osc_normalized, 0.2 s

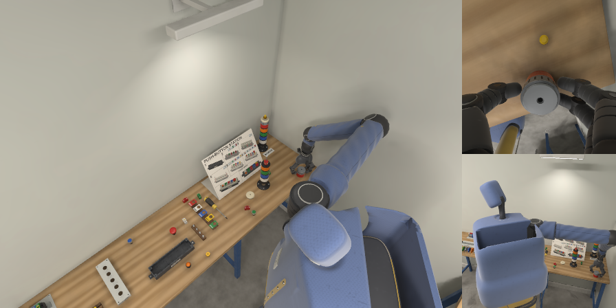R 7 -936 832, 1 0 -100, -89 -45 -1, 57, tips 0 -40 168, 15 39 170, -15 40 170. Base. Camera 220 346 2386, 14 -65 -75, -98 -19 -1

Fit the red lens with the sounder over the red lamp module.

[0.000, -0.003, -0.050, 0.000, 0.000, 0.000, 0.20, 0.000, -0.017, 0.010, 0.000, 0.000, 0.000, 0.000, 0.000, 0.000, 0.000, 0.000, 0.000]
